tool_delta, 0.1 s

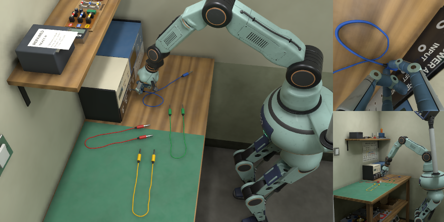R -141 1172 1154, -34 94 5, -92 -35 16, 18, tips 0 28 102, 11 2 143, -11 1 143. Base. Camera 1211, -2 75 66, 100 2 0

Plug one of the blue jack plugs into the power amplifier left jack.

R499509502500500500485t500500500i481496489m519497489
